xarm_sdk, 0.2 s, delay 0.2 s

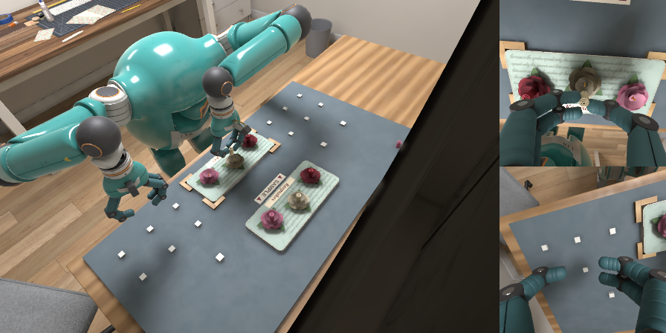R 467 -328 127, -1 -1 -100, 3 100 -1, 40, tips 0 -29 130, 12 28 130, -12 28 130. L 420 -40 70, -1 1 -100, 17 -99 -1, 5, tips 0 14 130, 12 -10 131, -12 -8 130. Base. Camera 947 -353 715, -52 37 -77, 65 76 -7
right.set_servo_cartesian([467.3, -328.5, 126.8, -179.5, -0.6, 178.0])
right.set_gripper_position(273)
right.move_thumb(0.0, -29.5, 129.6)
right.move_index(11.5, 27.9, 130.4)
right.move_middle(-11.5, 28.3, 130.2)
left.set_servo_cartesian([420.2, -40.1, 69.7, -179.5, 0.4, 9.9])
left.set_gripper_position(37)
left.move_thumb(0.0, 13.6, 129.8)
left.move_index(11.5, -10.4, 131.1)
left.move_middle(-11.5, -7.5, 129.8)
base.move(0.0, 0.0, 0.0)

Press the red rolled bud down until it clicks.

right.set_servo_cartesian([467.3, -328.1, 126.7, -179.5, -0.6, 178.0])
right.set_gripper_position(276)
right.move_thumb(0.0, -29.5, 129.5)
right.move_index(11.5, 28.0, 130.3)
right.move_middle(-11.5, 28.4, 130.1)
left.set_servo_cartesian([425.4, -38.6, 64.7, -179.5, 0.4, 9.9])
left.set_gripper_position(20)
left.move_thumb(0.0, 11.9, 129.4)
left.move_index(11.5, -8.4, 130.4)
left.move_middle(-11.5, -7.8, 129.6)
base.move(-0.1, 0.0, 0.0)
